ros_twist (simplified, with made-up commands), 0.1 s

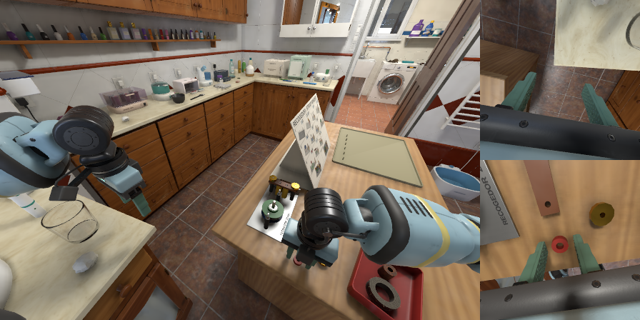R 418 -117 16, 0 0 -100, -36 -93 0, 40. L 427 317 152, 1 0 -100, 36 93 0, 69. Base. Head 9 37. Camera 212 13 488, 79 12 -60, 15 -99 0

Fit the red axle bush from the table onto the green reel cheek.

right_twist: {linear: {x: -0.002, y: 0.002, z: 0.003}, angular: {x: 0.00, y: 0.00, z: 0.00}}
right_gripper: {position: 0.017}
left_twist: {linear: {x: 0.000, y: 0.000, z: 0.000}, angular: {x: 0.00, y: 0.00, z: 0.00}}
left_gripper: {position: 0.069}
cmd_vel: {linear: {x: 0.000, y: 0.000}, angular: {z: 0.00}}
head: {pan: 0.00, tilt: 0.00}
